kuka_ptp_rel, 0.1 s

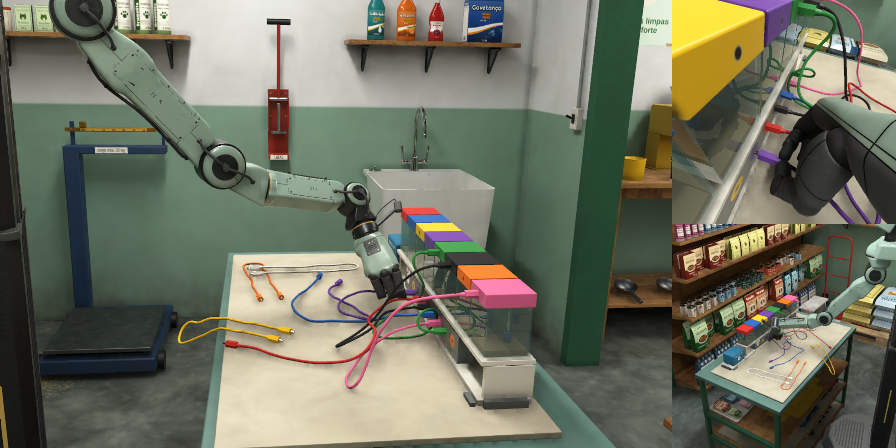R joints -2 35 44 -39 -74 128, 743 -112 48, 41 -3 -91, -30 -95 -10, 0, tips 23 42 129, 26 61 131, 8 53 85, -14 49 76. Torso joints 821. Base. Camera 31 -1440 595, 37 90 -24, 93 -37 2

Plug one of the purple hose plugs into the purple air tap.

PTP_REL {A1 0.10, A2 1.07, A3 -1.45, A4 -0.07, A5 0.35, A6 0.17}
